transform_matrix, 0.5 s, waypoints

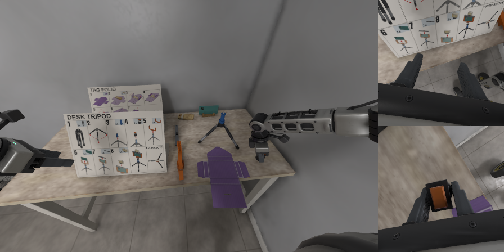R 390 -444 828, -16 -30 -94, -88 48 0, 35. L 433 305 1012, 40 -32 -86, -62 -78 0, 60. Base. Head -14 41. Camera 121 -21 1340, 73 -18 -66, -24 -97 0
right matrix: -0.454 -0.876 -0.164 0.390 -0.825 0.482 -0.295 -0.444 0.338 0.001 -0.941 0.828; gripper: 0.035
left matrix: 0.673 -0.623 0.399 0.433 -0.536 -0.783 -0.317 0.305 0.510 -0.001 -0.860 1.012; gripper: 0.060
base: 0.000 0.000 0.000
head: -0.244 0.719

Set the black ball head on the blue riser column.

right matrix: -0.196 -0.977 -0.077 0.535 -0.919 0.211 -0.332 -0.392 0.341 0.006 -0.940 0.953; gripper: 0.029
